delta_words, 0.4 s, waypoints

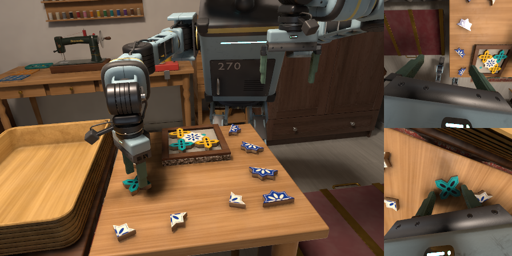R -162 393 554, -2 100 1, -61 -2 80, 63. L 240 191 676, 1 100 1, -99 1 13, 110. Base. Camera 432, -2 43 90, 100 5 0

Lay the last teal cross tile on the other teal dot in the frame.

R left 2 down 21 away 1 cw 1 L right 0
